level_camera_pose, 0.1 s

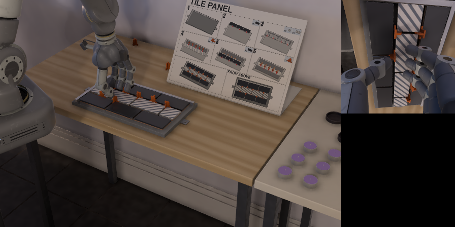R -194 839 1400, 6 99 9, 53 -10 84, 27, tips 0 -26 176, 30 23 178, 0 25 179, -30 22 178. Base. Camera 906, -1 56 83, 100 2 0
R452710600506599509553490584027t500500500i500500500m500500500r500500500 B500500500

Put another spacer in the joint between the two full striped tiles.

R456704609509599510552487584028t500499500i500502500m500501500r500501500
